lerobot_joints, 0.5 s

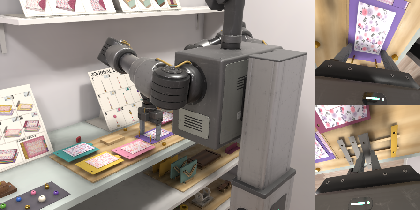R joints 106 45 -119 123 -69 0 -17, 436 -307 901, 0 0 -100, 4 -100 0, 19. L joints 98 -11 -118 88 -61 8 101, 460 -47 847, 0 0 -100, -100 -4 0, 84. Torso joints 718. Base. Camera -556 946 1466, 66 -68 -32, -71 -70 1
{"right_j1.pos": 106.0, "right_j2.pos": 44.8, "right_j3.pos": -118.9, "right_j4.pos": 122.8, "right_j5.pos": -69.4, "right_j6.pos": 0.3, "right_j7.pos": -17.2, "right_grip.pos": 17, "left_j1.pos": 97.5, "left_j2.pos": -10.7, "left_j3.pos": -117.6, "left_j4.pos": 88.0, "left_j5.pos": -61.4, "left_j6.pos": 8.3, "left_j7.pos": 101.3, "left_grip.pos": 76, "t1.pos": 718.3, "forward.pos": 0.0, "left.pos": 0.0, "turn_left.pos": 0.0}

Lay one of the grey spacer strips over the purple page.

{"right_j1.pos": 103.4, "right_j2.pos": 26.6, "right_j3.pos": -114.0, "right_j4.pos": 119.9, "right_j5.pos": -68.6, "right_j6.pos": 1.9, "right_j7.pos": -1.4, "right_grip.pos": 13, "left_j1.pos": 103.1, "left_j2.pos": -6.5, "left_j3.pos": -115.4, "left_j4.pos": 95.6, "left_j5.pos": -62.2, "left_j6.pos": 10.3, "left_j7.pos": 104.0, "left_grip.pos": 76, "t1.pos": 717.6, "forward.pos": 0.0, "left.pos": 0.0, "turn_left.pos": 0.0}
